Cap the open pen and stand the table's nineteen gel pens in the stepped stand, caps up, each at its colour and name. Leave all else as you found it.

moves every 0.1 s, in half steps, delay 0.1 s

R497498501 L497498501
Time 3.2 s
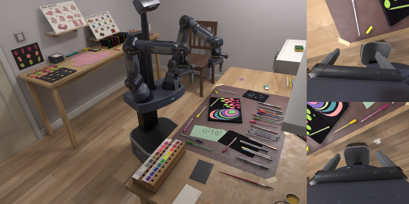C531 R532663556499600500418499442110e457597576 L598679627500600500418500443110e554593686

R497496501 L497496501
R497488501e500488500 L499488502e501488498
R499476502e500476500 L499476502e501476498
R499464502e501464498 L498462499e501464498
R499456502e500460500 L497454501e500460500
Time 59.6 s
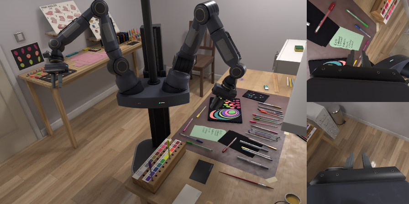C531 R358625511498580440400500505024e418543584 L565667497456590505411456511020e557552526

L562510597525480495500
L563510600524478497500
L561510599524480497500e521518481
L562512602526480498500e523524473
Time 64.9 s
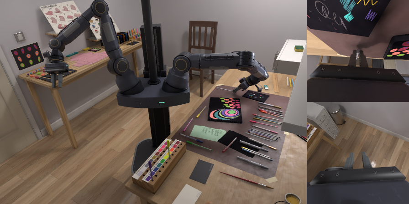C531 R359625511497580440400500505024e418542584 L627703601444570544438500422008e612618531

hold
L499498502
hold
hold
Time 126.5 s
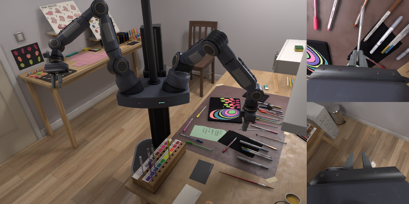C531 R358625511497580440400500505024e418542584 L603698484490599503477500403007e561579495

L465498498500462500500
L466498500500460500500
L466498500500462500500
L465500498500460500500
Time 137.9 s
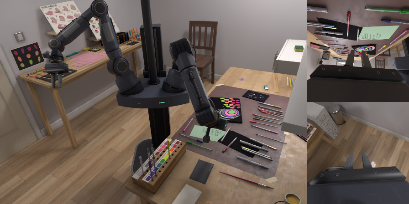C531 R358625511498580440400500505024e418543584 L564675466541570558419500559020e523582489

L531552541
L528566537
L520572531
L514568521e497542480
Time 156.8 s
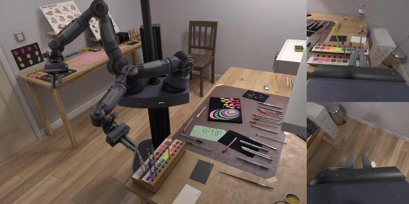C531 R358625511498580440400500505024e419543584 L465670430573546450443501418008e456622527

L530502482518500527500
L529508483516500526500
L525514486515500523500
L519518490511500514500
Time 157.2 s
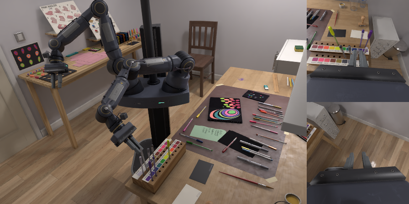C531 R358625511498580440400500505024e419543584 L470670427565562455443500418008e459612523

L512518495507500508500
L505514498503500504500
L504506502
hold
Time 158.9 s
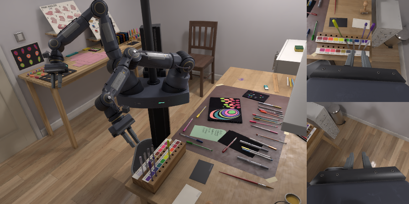C531 R358625511498580440400500505024e419543584 L465665435549580466442500418020e462596526

L579512543525500531500e551420493
L584518539524500533500
L587518536524500533500
L585518535522500532500
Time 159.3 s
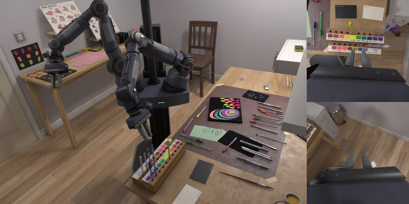C531 R358625511498580440400500505024e418542584 L478666443531593479442501419020e473577525

L587518536522500532500
L584518537522500532500
L584520537525500531500
L582522538525502531500
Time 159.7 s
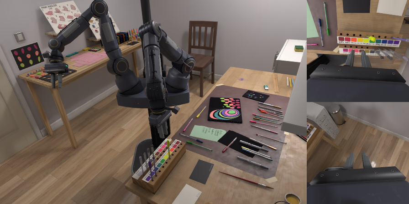C531 R358625511498580440400500505024e418542584 L498671451506600496441500419020e493565516

L580526537522502532500
L581530540522500532500
L578534540524500533500
L574536540524500533500
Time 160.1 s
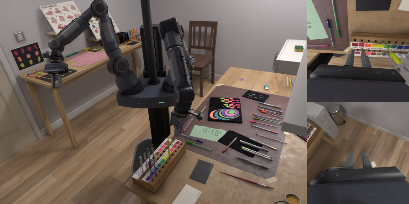C531 R358625511498580440400500505024e418542584 L515677459483598513441500420020e516563506

L575540541524500533500e583546448
L571544541523502530500e576558449
L569548540523502530500e579568451
L565548540522500532500e579574455
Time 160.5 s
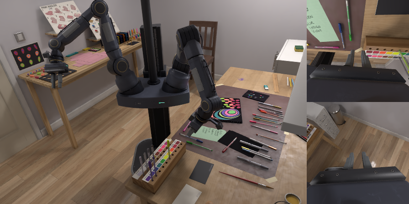C531 R358625511498580440400500505024e418543584 L528684466464589527440500420020e534572495

L557546538521500529500
L548542534518500523500
L536534526509500514500
L524522519503500506500
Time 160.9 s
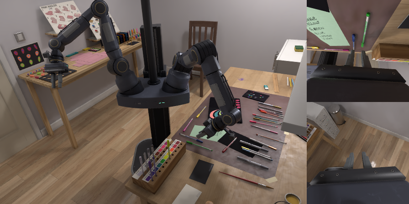C531 R358625511498580440400500505024e418543584 L541694474446574540440500420020e549588487

hold
hold
hold
hold
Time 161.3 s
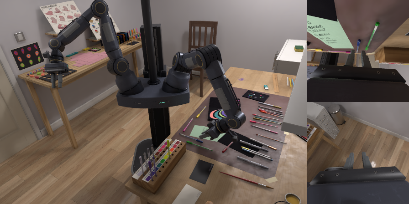C531 R358625511497580440400500505024e418543584 L545698477443570542440499420020e552591486

hold
L500500500
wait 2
L499500502
hold
L499500502500500500496
L495512504
L491524509
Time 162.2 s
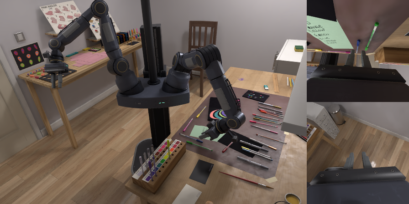C531 R358625511497580440400500505024e418543584 L545698477443571542440500420020e552591486

L490532511
L494532508
L495528504
L499522502500500500500
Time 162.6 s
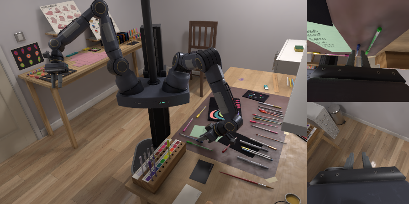C531 R358625511498580440400500505024e418543584 L543703478443571543440500420016e552595484

L500512500
hold
hold
L501498503500500500484
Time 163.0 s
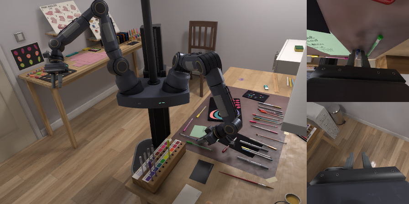C531 R358625511497580440400500505024e418543584 L543708478443570543440500420016e552598483

hold
hold
hold
hold
hold
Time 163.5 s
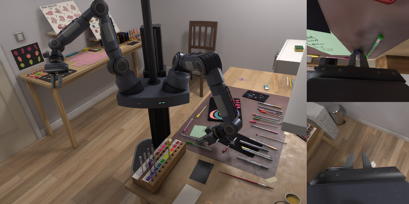C531 R358625511497580440400500505024e418543584 L543707478443570543440500420010e552598484

L500496500
L500488500
L499478502
L501462503
L501452503
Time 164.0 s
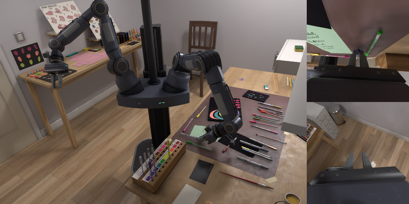C531 R358625511497580440400500505024e418543584 L543704478443570543440500420010e552596484

L501466503
L499486502
hold
hold
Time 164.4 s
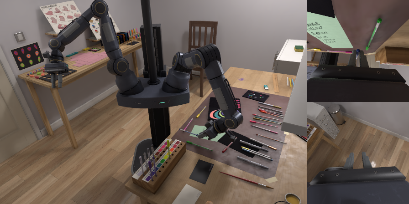C531 R358625511497580440400500505024e418543584 L543699479443570543440500420010e552591486

hold
L498486499490504497500
L494470495479506496500
L489456490471508496500
L489450483466510496500
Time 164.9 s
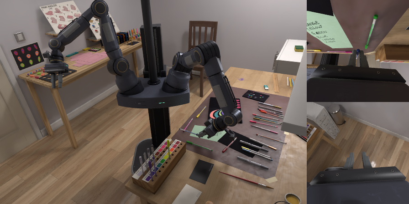C531 R358625511497580440400500505024e418543584 L542697478445573540438497421010e551586488

L492446467463512494500
L493446449463512494500e486442540
L494444434463510494500e484452535
L495444423463510492500
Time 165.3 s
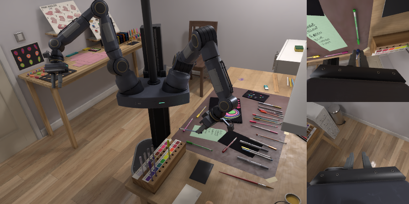C531 R358625511497580440400500505024e418543584 L540687472450583525432480429010e549572497

L498444413462510491500
L497442406461510493500
L498442404463510494500
L495442401463510492500
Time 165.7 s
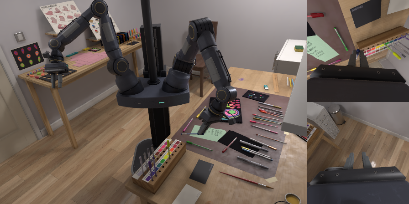C531 R358625511498580440400500505024e418542584 L539674453457590502425465444010e547565503

L494440398462510491500
L495440396462510491500
L494440398463510490500
L491438399463510490500
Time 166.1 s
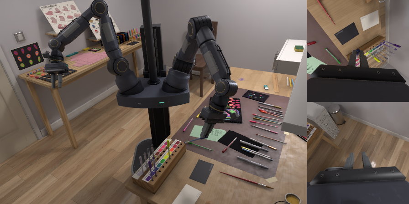C531 R358625511498580440400500505024e418542584 L538662431461590481419457460010e546563505

L489436404463510490500
L487434408463510490500e486506493
L482434417463510490500e483504494
L479432424463510488500
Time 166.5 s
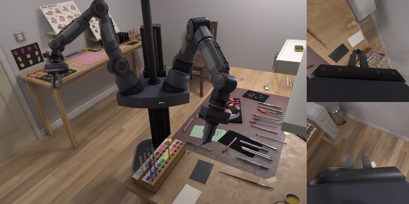C531 R358625511497580440400500505024e418543584 L536648411466585460413455478010e544564503

L471432438463510488500
L462434451464512486500
L453438469464512486500
L443442484465514484500
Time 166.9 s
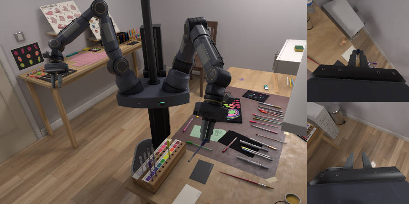C531 R358625511497580440400500505024e418543584 L530635397469576442408460496010e541563504

L431454507465514484500
L419466526466516483500
L415490546470516484500
L415514560472516485500
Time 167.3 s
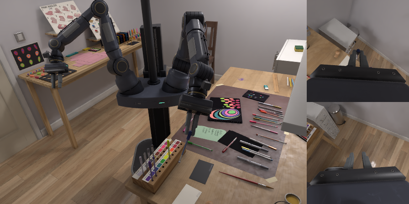C531 R358625511497580440400500505024e418543584 L518626395471564429405471513010e539557511

L429538572476516485500
L446554578478516486500
L460562581480516487500
L469568581481514488500
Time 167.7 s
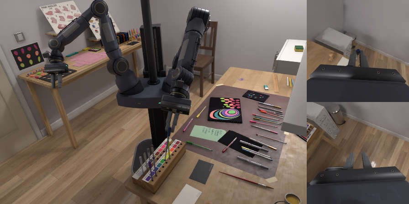C531 R358625511498580440400500505024e418543584 L502630408469554422405486528010e549556514

L473572578482514491500
L474578572484514492500
L479580550489510494500
L483578525
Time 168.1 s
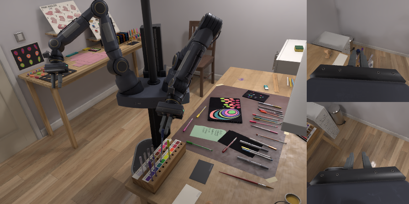C531 R358625511498580440400500505024e418543584 L495647426464545418408499540010e559565508

L489560503
L496542495
L500522496
L501512498
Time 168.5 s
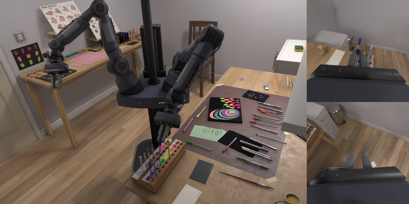C531 R358625511498580440400500505024e418543584 L492660429463544418409501542010e558574498

L500504500
hold
hold
hold
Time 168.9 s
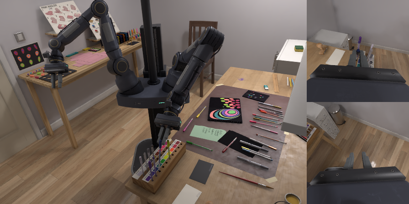C531 R358625511498580440400500505024e418543584 L492662428463544418409501541010e558576497

L503502504
L506508505501502503500
L507510508
L507508508
L503504504501500498500
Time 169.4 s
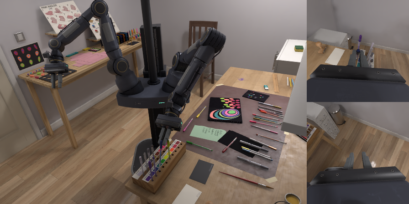C531 R358625511498580440400500505024e418543584 L493664429462544419409500542010e559577497

L499504497504500497500
L497502494508500497500
L496500491512500495500
L496498491512500495500
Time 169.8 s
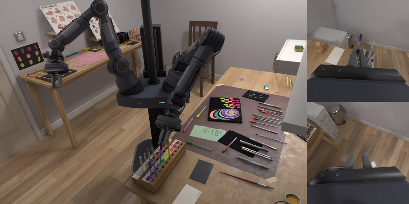C531 R358625511498580440400500505024e418543584 L492665428463547420409500542010e558577497

L496498491512500495500
L497500489513500493500
L495502488515500492500
L494502486515500492500
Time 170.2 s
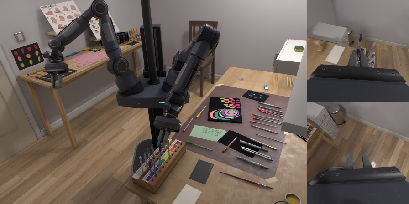C531 R358625511497580440400500505024e418543584 L491665425464554424409500542010e553573498

L492502485517500493500
L491508482520500492500
L490514479521500490500
L492516485515500492500
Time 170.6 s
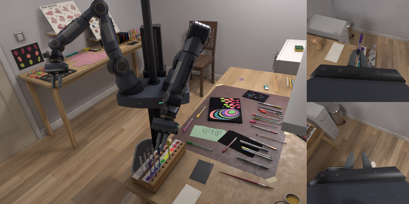C531 R358625511497580440400500505024e418543584 L489667421468567433409499542010e543568499

L494514490510500494500
L499512497
L502508501
hold
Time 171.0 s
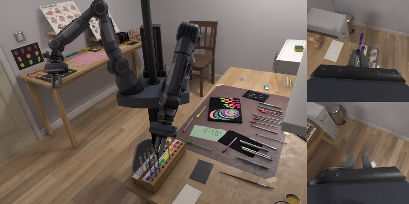C531 R358625511498580440400500505024e418543584 L488670419471572437409500542010e532568499

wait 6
L504498502500500500510
hold
hold
hold
hold
